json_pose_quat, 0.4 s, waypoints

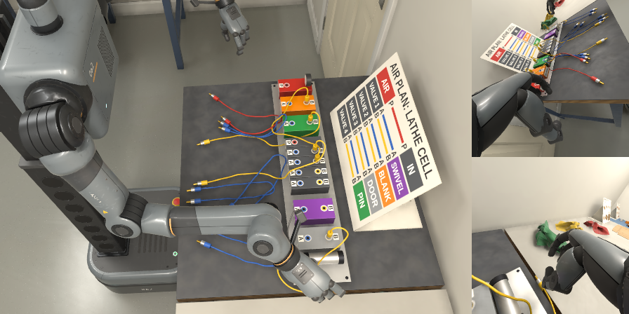R 632 -448 103, 40 9 -91, 53 -83 15, 11, tips 17 27 107, 26 66 109, 6 44 75, -13 40 67. L 439 355 124, 1 1 -100, -57 82 0, 39, tips 17 -8 116, 27 -84 117, 6 -44 75, -13 -40 66. Base. Camera 452 -737 1137, -2 54 -84, 100 -4 -5
{"right": {"position": [0.632, -0.448, 0.103], "rotation": [0.017, 0.935, 0.287, 0.210], "gripper": 0.011, "thumb": [0.017, 0.027, 0.107], "index": [0.026, 0.066, 0.109], "middle": [0.006, 0.044, 0.075], "ring": [-0.013, 0.040, 0.067]}, "left": {"position": [0.439, 0.355, 0.124], "rotation": [0.005, -0.297, 0.955, 0.004], "gripper": 0.039, "thumb": [0.017, -0.008, 0.116], "index": [0.027, -0.084, 0.117], "middle": [0.006, -0.044, 0.075], "ring": [-0.013, -0.040, 0.066]}, "base": [0.000, 0.000, 0.000]}

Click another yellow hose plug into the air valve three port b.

{"right": {"position": [0.632, -0.447, 0.071], "rotation": [-0.058, 0.971, 0.081, 0.216], "thumb": [0.018, 0.027, 0.107], "index": [0.025, 0.066, 0.109], "ring": [-0.013, 0.040, 0.066]}, "left": {"position": [0.439, 0.354, 0.124], "gripper": 0.040, "index": [0.027, -0.085, 0.117]}}
